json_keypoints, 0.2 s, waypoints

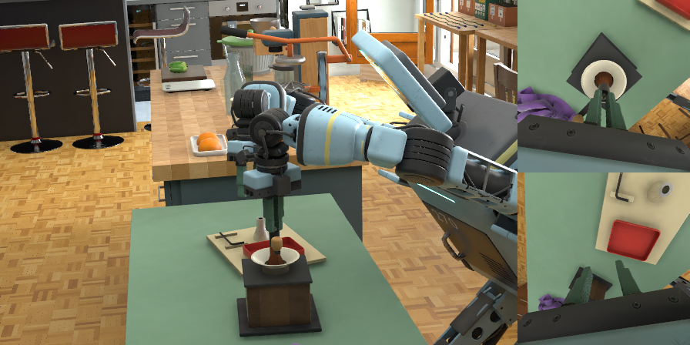R 560 -214 976, 13 18 -97, -90 -40 -20, 40. L 615 61 993, 0 0 -100, -99 -16 0, 9. Base. Camera 1257 1610 1626, -35 -89 -30, -92 38 -4
{"right": {"points": [544.3, -235.8, 1092.7, 587.5, -202.1, 981.7, 533.4, -226.2, 969.8]}, "left": {"points": [614.8, 61.8, 1112.6, 601.1, 59.0, 992.5, 629.7, 63.6, 992.6]}, "base": [0.0, 0.0, 0.000]}

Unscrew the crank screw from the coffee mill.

{"right": {"points": [529.5, -221.0, 1106.0, 573.3, -173.3, 1000.5, 537.5, -218.5, 982.5]}, "left": {"points": [615.0, 60.4, 1112.4, 606.8, 55.8, 992.3, 624.7, 64.6, 992.4]}}
